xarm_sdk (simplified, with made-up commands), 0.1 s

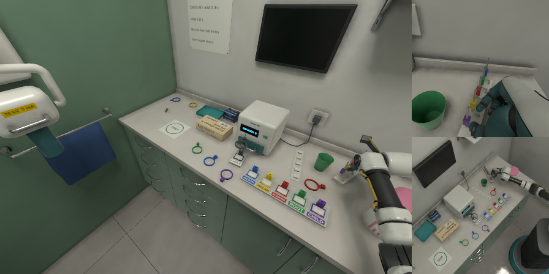R 527 -658 107, 36 18 -92, 45 -89 0, 9, tips 15 30 124, 15 64 126, 7 44 74, -10 40 66, -21 39 59. Base. Camera 76 -9 669, 77 -2 -64, -3 -100 0
arm.set_servo_cartesian([526.5, -658.2, 107.3, 179.9, -23.6, 26.8])
arm.set_gripper_position(80)
arm.move_thumb(14.9, 29.6, 124.2)
arm.move_index(15.1, 63.7, 125.6)
arm.move_middle(6.5, 43.6, 74.4)
arm.move_ring(-9.8, 40.2, 65.9)
arm.move_little(-21.0, 39.1, 59.3)
base.move(0.0, 0.0, 0.0)

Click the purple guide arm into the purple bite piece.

arm.set_servo_cartesian([535.4, -653.9, 85.7, 179.3, -23.7, 27.5])
arm.move_thumb(14.8, 29.7, 124.2)
arm.move_index(14.9, 63.5, 125.5)
arm.move_middle(6.5, 43.7, 74.6)
arm.move_ring(-9.8, 40.2, 66.0)
arm.move_little(-21.7, 38.8, 59.3)
base.move(-0.2, 0.0, 0.0)
